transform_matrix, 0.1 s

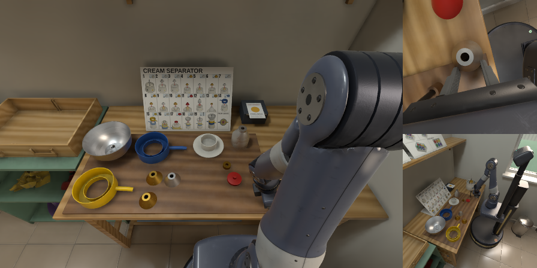R 290 -91 28, 0 -32 -95, -100 1 0, 44. Base. Head 0 48. Camera 19 154 680, 67 0 -74, 0 -100 0
matrix: -0.007 -1.000 -0.003 0.290 -0.948 0.008 -0.317 -0.091 0.317 0.001 -0.948 0.028; gripper: 0.044
base: 0.000 0.000 0.000
head: 0.003 0.837

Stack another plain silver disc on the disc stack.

matrix: 0.001 -1.000 -0.001 0.291 -0.948 -0.001 -0.317 -0.098 0.317 0.001 -0.948 0.029
head: 0.004 0.837
